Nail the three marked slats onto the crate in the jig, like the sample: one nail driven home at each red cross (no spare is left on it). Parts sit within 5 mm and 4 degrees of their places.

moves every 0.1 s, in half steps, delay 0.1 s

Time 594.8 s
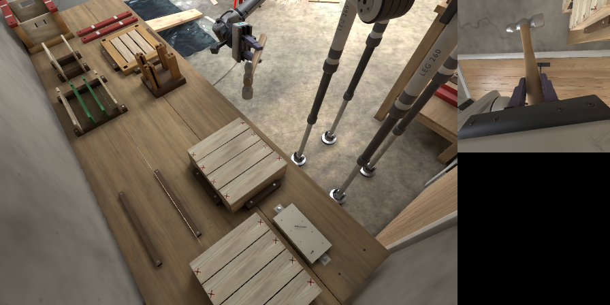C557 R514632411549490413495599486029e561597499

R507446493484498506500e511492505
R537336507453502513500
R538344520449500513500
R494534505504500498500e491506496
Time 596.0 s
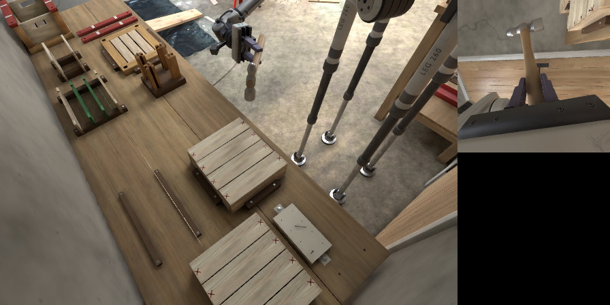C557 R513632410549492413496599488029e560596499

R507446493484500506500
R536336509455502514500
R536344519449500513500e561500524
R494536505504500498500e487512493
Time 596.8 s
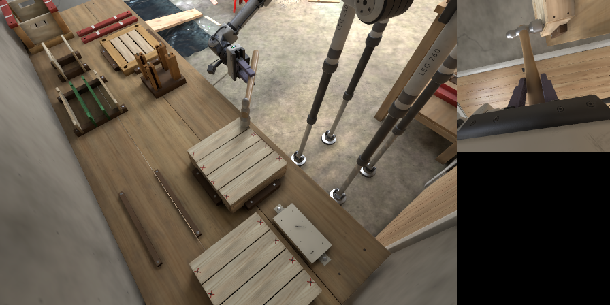C557 R510642407549498413499600497029e552599495

R536344519449500513500e561500524
R494536505504500495500e489510495
R456704486559500483500e418514463
R470638483543500489500e446510476
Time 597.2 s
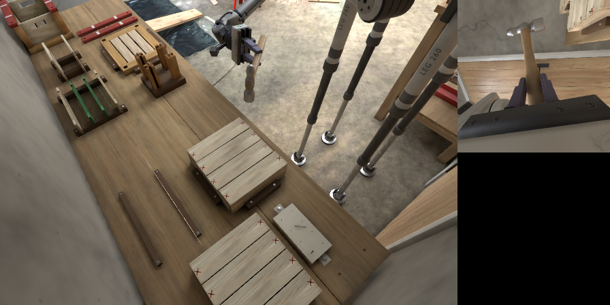C557 R513633409549491413496599488029e560597499

R506454492486500505500e511496505
R523390499473502510500
R517416500473500507500
R506466499
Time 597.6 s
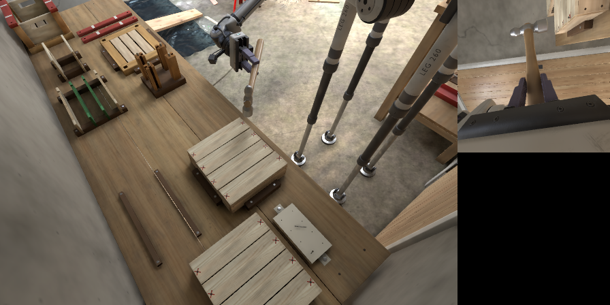C557 R513631407549493413495599489029e556596497

R500488500
hold
R502496501494500501500
R500498500
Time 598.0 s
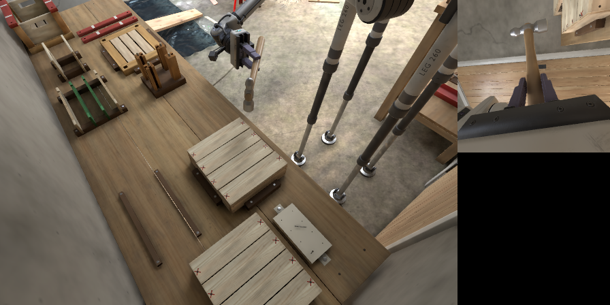C557 R513628407549490413495599486029e558597498

R500498500493500500500
hold
R500498500494500501500
R502488501492500501500
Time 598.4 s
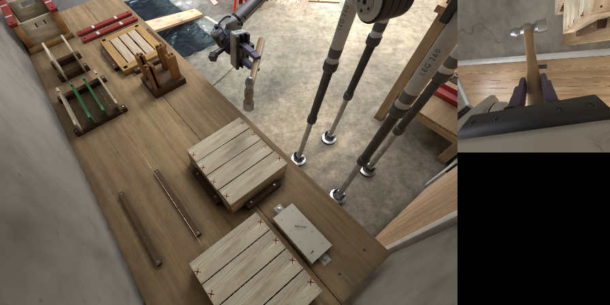C557 R513628407549488414495599484029e558598498

R508442513476504502500
R509424521470510501500
R485566507515510493500e492500497
R462714485562504483500e428502470
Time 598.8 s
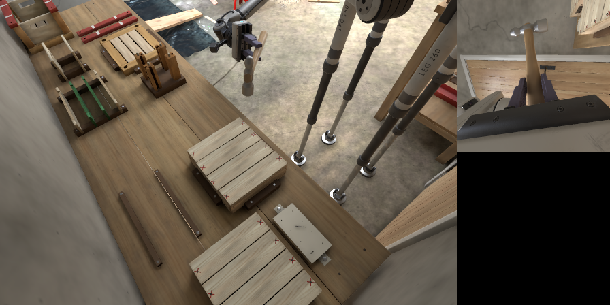C557 R514620410545478413494596473029e563600499

R474640481543498489500e446498479
R506446492485500504500
R530332509455502514500
R532342521451500514500
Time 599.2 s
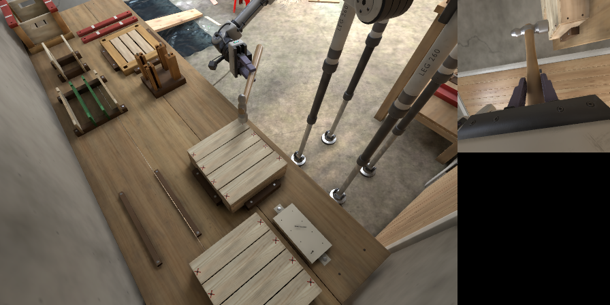C557 R511634407544491411498599488029e556599497

R494536505504500498500e491504496
R462706485559500483500
R474638481541500488500
R507446493484500506500
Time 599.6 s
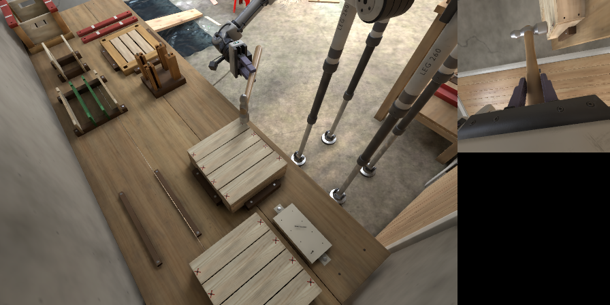C557 R509646407544498410501600498030e556600497

R530334509455502514500e559480528
R532342521451500514500e555492523
R494534505505500496500e491504496
R462706485559500483500
